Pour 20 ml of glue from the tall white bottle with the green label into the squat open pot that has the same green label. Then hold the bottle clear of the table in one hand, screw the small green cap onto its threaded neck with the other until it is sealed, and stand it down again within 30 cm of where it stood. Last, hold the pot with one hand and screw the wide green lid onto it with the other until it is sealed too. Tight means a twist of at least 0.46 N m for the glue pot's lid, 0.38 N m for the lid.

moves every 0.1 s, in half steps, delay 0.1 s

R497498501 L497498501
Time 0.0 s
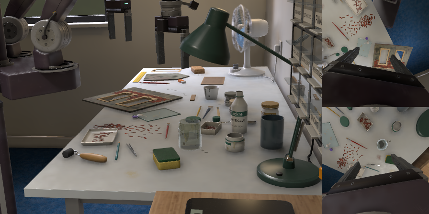C515 R508560591500600500560500420110e448472600 L459548685500600500439500580110e395474682

R497502501 L497502501
R497512501e500514500 L496514501e500514500
R496526499e498530499 L496528499e500530500
R496540499e500542500 L498540499e500542500
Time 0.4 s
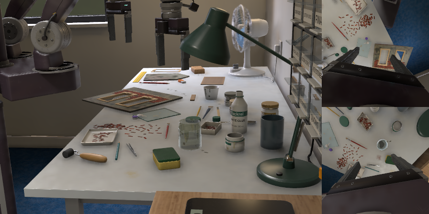C515 R508562591500600500560500420110e448473600 L459550685500600500439500580110e395475682

R497550501e503544499 L497550501e502544501
R497550501e503544499 L497552501e500544500
R497542501e500544500 L497544501e500542500
R498538499e500542500 L496538501e500542500
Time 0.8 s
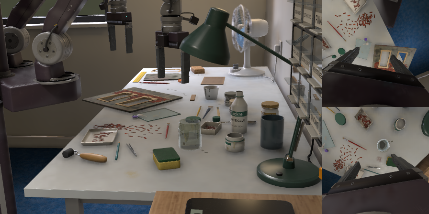C515 R508572591500600500560500420110e449482600 L459561685500600500439500580110e396484682

R498538499e500542500 L496538499e500542500
R498538499e500542500 L498540499e500542500
R497540501e500542500 L498542499e500542500
R497540501e500542500 L497540501e500542500
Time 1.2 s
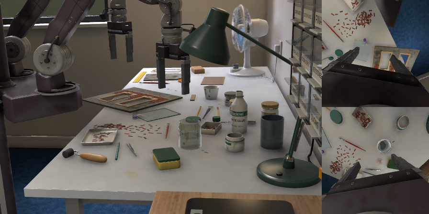C515 R508581591500600500560500420110e449491600 L459569685500600500439500580110e395493682

R497540501e500542500 L497540501e500542500
R498538499e500542500 L497538501e500542500
R498534499e498542499 L497534501e500542500
R498522499e496536501 L497524501e498538499
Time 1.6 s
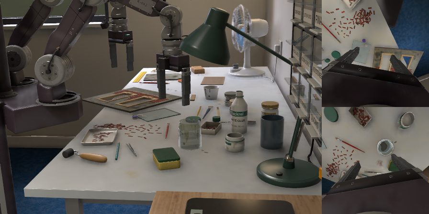C515 R508590591500600500560500420110e449500600 L459578685500600500439500580110e396501682

R497508501e496520501 L498510499e498522499
hold
hold
hold
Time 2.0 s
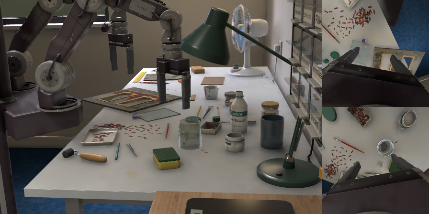C515 R508592591500600500560500420110e448504600 L459580685500600500439500580110e395507682

hold
R507504517498506499460 L488496513
R520510536495514496460 L477492526500502500500
R534516557494524494460 L466486542
R544520573492532491460 L458482554500502500500
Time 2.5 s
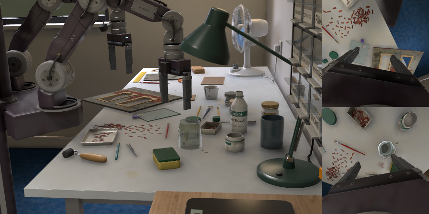C515 R510593594501600498557498418095e450505602 L457580688500600500440500580110e393505683

R551522584493538489476 L451478562500502500500
R554524587494540486500 L448478565500502500500
R554524589495542484500 L445478566
R554524589497544482500 L445478566
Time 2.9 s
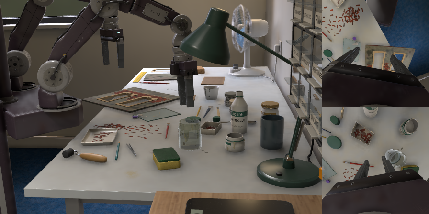C515 R521598610506599492533490406046e457510610 L448576700501600499441501581110e385501687

R555524589500546479500 L445478568
R555524589503546478500 L445478568
R555524589505548478500 L448478563502498501500
R555524589507550477500 L452480558501496503500
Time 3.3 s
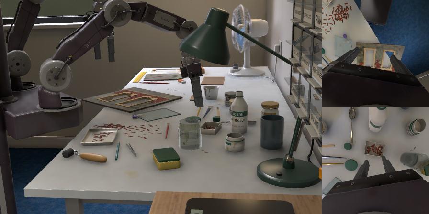C515 R533604629515598486499486401046e464519621 L437571714501600499441501581110e377498690

R556524587508550475500 L462484547
R552522580508548475500 L473488533
R544518565509542478500 L484494518
R532512546507532483500
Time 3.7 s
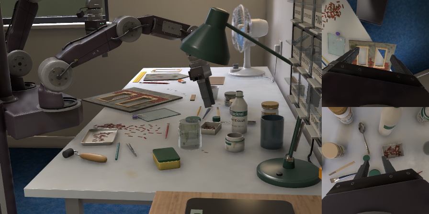C515 R545609647525595483462493408046e470535632 L429568724500600499440501580110e374497692

R517504524506518489500
L498498499
hold
hold
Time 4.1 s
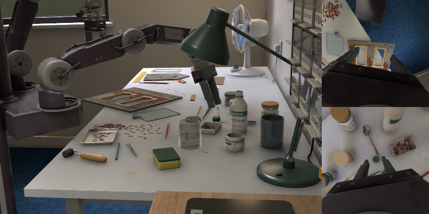C515 R549611653529594482448500415046e472543637 L428568725500600500440500580110e374497692

R498498499500500500500
hold
hold
hold
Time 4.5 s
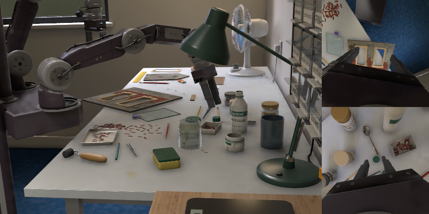C515 R549611653529594482448500415046e472543637 L428568725500600500440500580110e374497692

L496498499
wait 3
R501518498
R501536496
R503546497
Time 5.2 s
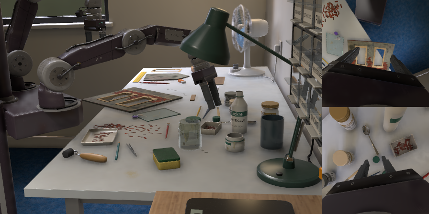C515 R549613653529594482448500415046e472544637 L428568725500600500440500580110e374497692

R503544497
R501540498
R501532498
R499518497
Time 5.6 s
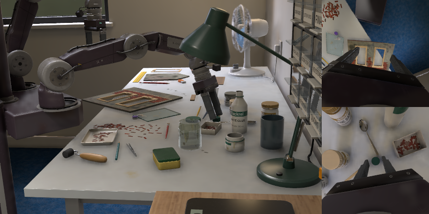C515 R550623652529594482448500415046e474548637 L428568725500600500440500580110e374497692

hold
hold
hold
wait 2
R496496501
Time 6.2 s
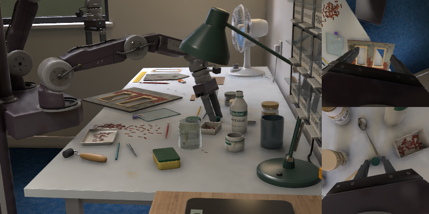C515 R550624652529594482448500415046e474549637 L428568725500600500440500580110e374497692

hold
hold
hold
R498498499500500500460
R498498499500500500460
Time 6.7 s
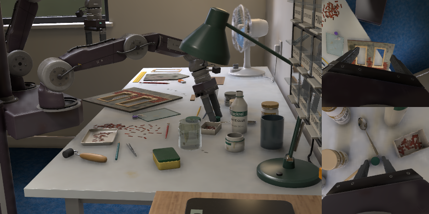C515 R550624652529594482448500415046e474548637 L428568725500600500440500580110e374497692

R498498499500500500460
R496498499500500500471
R496494499
R496478499
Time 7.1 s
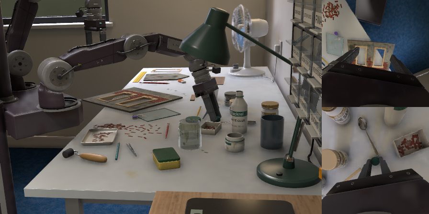C515 R550624652529594482448500415029e474548637 L428568725500600500440500580110e374497692

R494458500500498500500
R475442507500494500500
R452440512500492500500
R423458517497490501500
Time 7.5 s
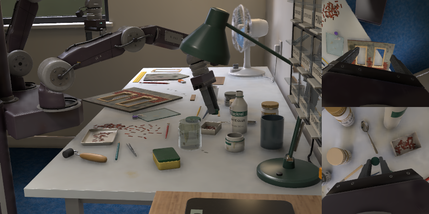C515 R547615654530594483450500413029e472541636 L428568725500600500440500580110e374497692

R405482522499488502500
R395496525499488502500
R395500527499488504500
R395500527499488504500
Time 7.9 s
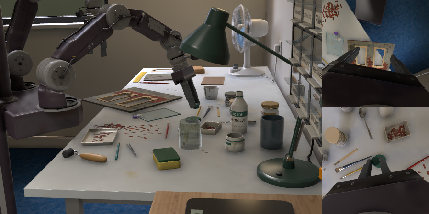C515 R528612659532594485458500409029e459522637 L428568725500600500440500580110e374497692

R395500527501488504500
R395502527501486503500
R395502527499484502500
R395500527499484502500
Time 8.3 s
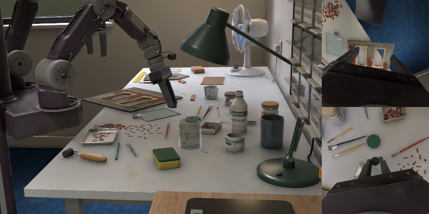C515 R506612665533594489468500405029e447512637 L428568725500600500440500580110e374497692

R397500528501482504500
R397502528501480504500
R395502527501480503500
R395502527502478501500
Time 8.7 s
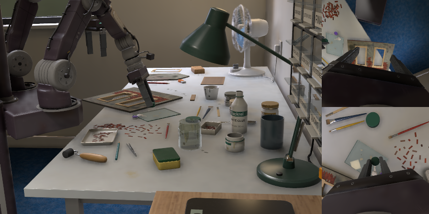C515 R484612671533594493481499402029e435506637 L428568725500600500440500580110e374497692

R397502528499476502500
R401508527499476502500
R410518526500476500500
R438538518502484501500
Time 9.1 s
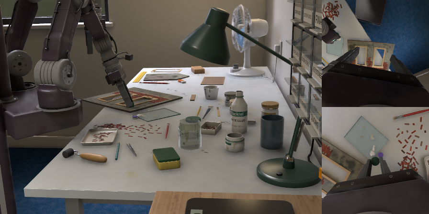C515 R464613677535594499498499400029e425502637 L428568725500600500440500580110e374497692

R470554509501492503500
R491550503
R496532499
R498514499
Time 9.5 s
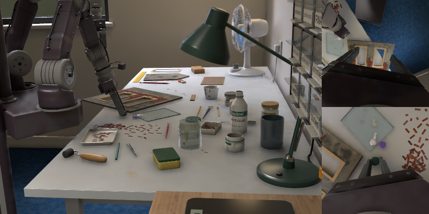C515 R458623679534594501504500400029e423506644 L428568725500600500440500580110e374497692

L499498497
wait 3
R501498498
hold
R503498499
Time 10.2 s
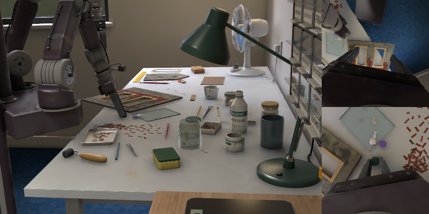C515 R458624678534594501504500400029e424506645 L428568725500600500440500580110e374497692

hold
R501500498
hold
R499500497500500500533 L499498497501500498460
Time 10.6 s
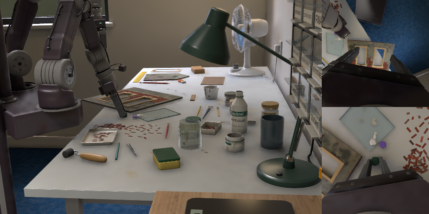C515 R458624678534594501504500400029e424506645 L428568725500600500440500580110e374497692

L499498497501500498460
R498498499 L499498497500500500460
L500498500500500500460
L500498500500500500476
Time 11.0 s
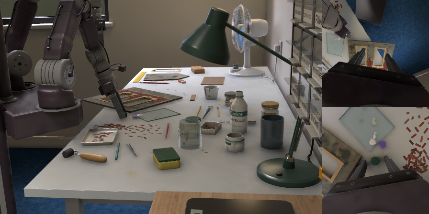C515 R458624678534594501504500400062e424506645 L428568725500600500440500580059e374497692

hold
R501496498
R501478498
R506458496499502497500
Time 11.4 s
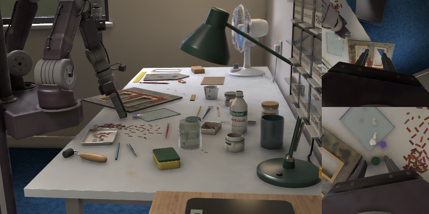C515 R458623678534594501504500400062e424506645 L428568725500600500440501580046e374497692

R531450483496508494500
R561452467493514489500
R585466456490518486500 L501500498
R598480449489522482500
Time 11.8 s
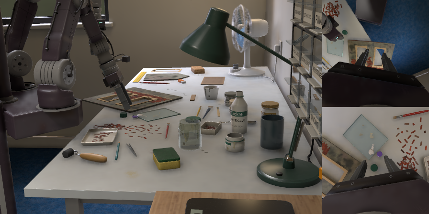C515 R467614674539592496497497400062e424503639 L428568725500600500440501580046e374497692

R603488447488524479500
R603488447488524479500 L501500496
R603488447486522477500 L507512483502498501500
R603488447486522477500 L519528468
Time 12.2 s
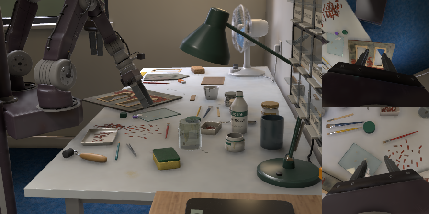C515 R488611663548586480479489403062e431505640 L429568725500600500439500580046e374497692

R603488447487522475500 L531544449500496500500
R603488447488520473500 L540556435498494499500
R603486447488518473500 L545564426498494499500
R603486447488518473500 L545566424500492500500
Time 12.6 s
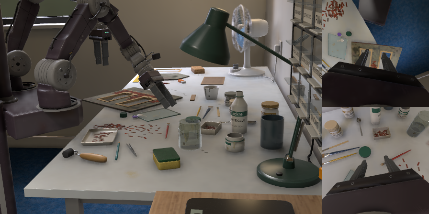C515 R510609652557575465463485408062e441511642 L436579714500600500437500578046e377498690

R603486447486520470500 L548566423501492498500
R601484448487520469500 L546566422499492497500
R601484448486518466500 L547566425499490497500
R601484448486518464500 L547566425499490497500
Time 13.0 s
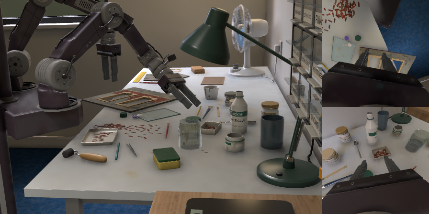C515 R531606640563559450447485417062e452521644 L446593698499600501432499574046e386501687

R600482450488518460500 L547566427499488497500
R592482454486518458500 L543562430499488497500
R575484463488516460500 L535552442499490497500
R553488473492514466500 L526536458499492497500
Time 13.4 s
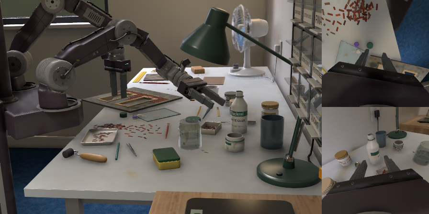C515 R551603630567536435433494426062e464536645 L455607683499600501427499568046e398508682

R528492486496508480500 L514518477
R508494496497502491500
hold
L497498501498500499500
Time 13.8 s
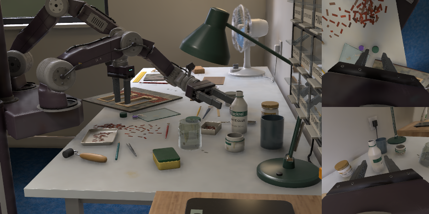C515 R557602627567526431428500431062e468546645 L458611678500600501425500566046e402512679

hold
hold
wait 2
R496496501
R495496503 L497498501
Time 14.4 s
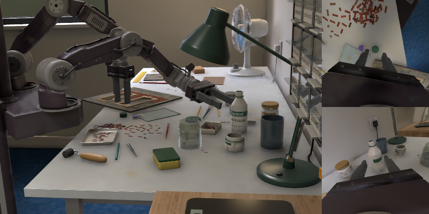C515 R557602627567526431428500430062e468547645 L458611679500600500425500566046e402512680

hold
hold
hold
R507502490500500500526 L496516501
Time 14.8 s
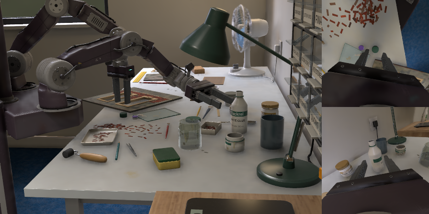C515 R556602627568526431428500430062e468546645 L458611679500600500425500566046e402512680

R517506478 L496536501
R527510469 L496548501
R532510466 L497546501
R532510464500498500500 L497540501
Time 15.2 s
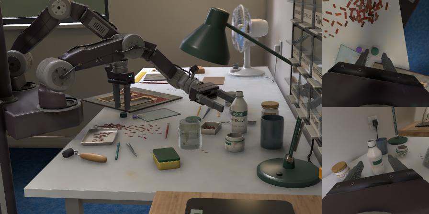C515 R561604622567526431428500430088e470548643 L457618679500600500425500566046e404514680

R531510468 L497532501
R526508471 L497518501
R522504476501500498500
R513502485 L498498499
